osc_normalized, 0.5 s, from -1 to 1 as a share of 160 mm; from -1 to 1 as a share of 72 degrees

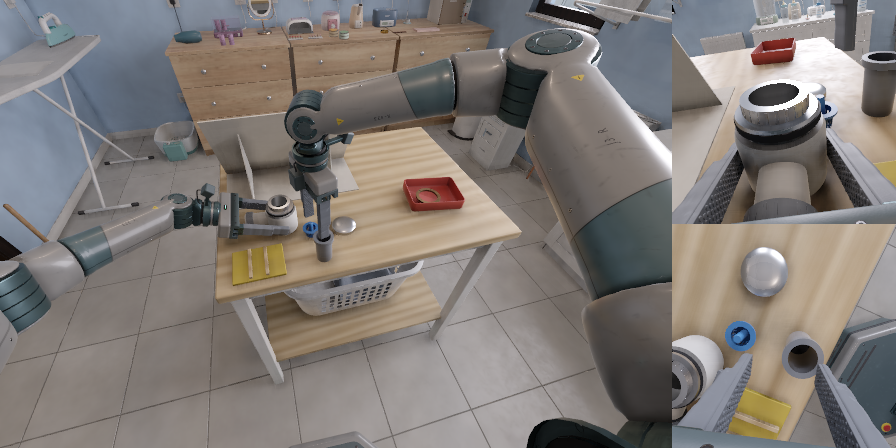R 603 -54 113, 1 0 -100, -95 -32 -1, 68. L 716 31 29, 6 -94 -33, -100 -7 0, 83. Camera 136 -14 593, 68 -13 -72, -18 -98 0

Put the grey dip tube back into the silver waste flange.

[-0.028, -0.022, -0.003, 0.000, 0.000, 0.000, -0.06, 0.000, -0.002, 0.000, 0.000, 0.000, 0.000, -0.15]
